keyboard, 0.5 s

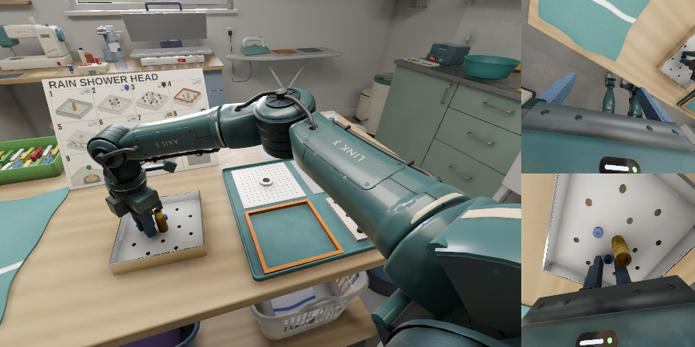R -255 419 371, 0 100 0, 82 0 -58, 20. L -457 189 146, 0 100 0, 82 0 57, 110. Base. Head -35 36. Camera 442, 0 59 81, 100 0 0

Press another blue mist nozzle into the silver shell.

R> r33 z2
